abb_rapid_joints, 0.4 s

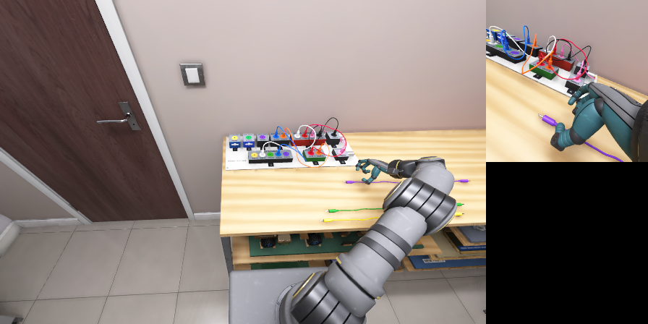R joints 53 56 0 60 50 68 -64, 489 -321 45, 1 47 -88, 100 -1 0, 25, tips 13 13 91, 14 65 92, 5 37 62. Torso joints 548. Base. Camera 19 154 645, 68 -3 -73, -4 -100 0
MoveAbsJ [52.7,56.1,0.3,60.3,49.7,67.7,-64.1], vmax, fine, tool0;
g_MoveTo 25.4;
Set_thumb [12.9,13.0,90.9];
Set_index [13.6,65.2,91.7];
Set_middle [5.5,36.9,62.4];
Set_torso [548.2];
Set_base [0.0,0.0,0.0];

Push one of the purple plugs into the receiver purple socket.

MoveAbsJ [52.7,56.4,0.6,61.9,49.8,65.9,-65.8], vmax, fine, tool0;
g_MoveTo 26.0;
Set_thumb [12.8,13.0,90.9];
Set_index [13.6,65.3,91.7];
Set_middle [5.5,36.9,62.5];
Set_base [-0.1,0.1,0.0];
